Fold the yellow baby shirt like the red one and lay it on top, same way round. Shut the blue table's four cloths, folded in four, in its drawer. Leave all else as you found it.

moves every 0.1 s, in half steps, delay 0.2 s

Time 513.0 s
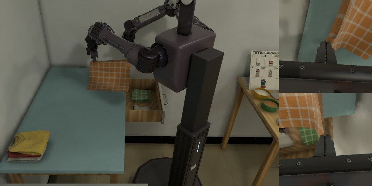C535 R489718654499598521496479598002e557614643 L430717651498593538530537412002e458626556

hold
hold
R501506488503500499500 L501506488
R499514477504500501500 L498514479502500501500
R499518470504500501500 L497516473
R498518467506500499500 L496516471503500499500
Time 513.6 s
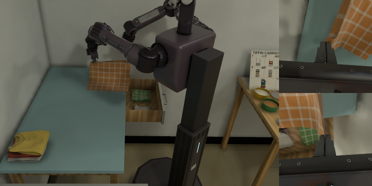C535 R489719652499598522496478597002e556615643 L429719649498592538530537412002e457627554

R498522464507500500500 L497522466504500501500
R498526460509500501500 L499526463507500500500
R501528457512500501500 L499528463507500500500
R501528457512500501500 L500528461506500502500
R500528458512500501500 L498528460504500501500
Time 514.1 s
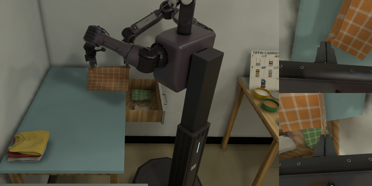C535 R488726642499596529496471596002e549619638 L428726641498590543530541414002e451628545

R501528460512500501500 L499528463507500500500
R502530465510500500500 L500530468509500501500
R503532468509500501500 L500532471509500501500
R502534470509500501500e474538475 L500532471507500500500
R502534470509500501500e476550479 L499532473509500501500
